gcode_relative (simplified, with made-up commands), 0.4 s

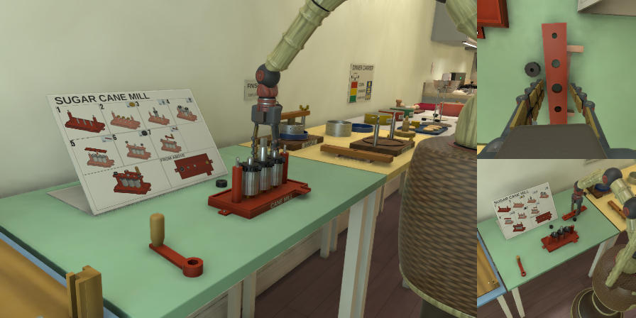R 698 -21 39, -1 0 -100, 99 17 -1, 59. Base. Camera -101 991 355, 65 -72 -25, -73 -68 3

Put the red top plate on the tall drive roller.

G91 G1 X0.2 Y0.1 Z-3.5
